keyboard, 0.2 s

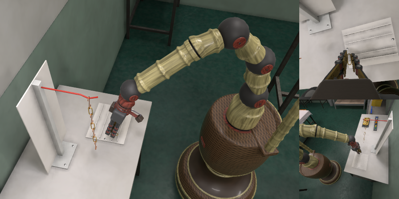R -99 1072 711, -29 96 -3, 34 13 93, 14. Base. Camera 1138, 5 76 64, 100 -6 0

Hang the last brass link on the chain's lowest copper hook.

> a5 r3 s5 k6 e5 l4 x5
